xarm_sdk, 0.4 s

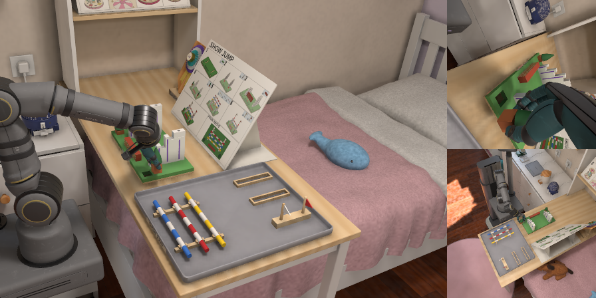R 373 37 70, 40 -12 -91, 4 99 -11, 19, tips 13 21 104, 20 53 105, 5 53 105. Base. Camera -56 -993 796, 46 73 -52, 87 -49 7
arm.set_servo_cartesian([372.5, 36.9, 69.8, -172.9, 23.4, -179.2])
arm.set_gripper_position(204)
arm.move_thumb(13.0, 21.4, 104.4)
arm.move_index(19.9, 53.2, 105.1)
arm.move_middle(5.0, 53.4, 105.2)
base.move(0.0, 0.0, 0.0)

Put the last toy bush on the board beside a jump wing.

arm.set_servo_cartesian([360.1, 67.5, 58.5, -176.3, 18.4, -180.2])
arm.set_gripper_position(48)
arm.move_thumb(14.1, 35.2, 101.0)
arm.move_index(19.1, 46.9, 103.2)
arm.move_middle(4.7, 46.3, 102.8)
base.move(0.0, -0.1, 0.0)
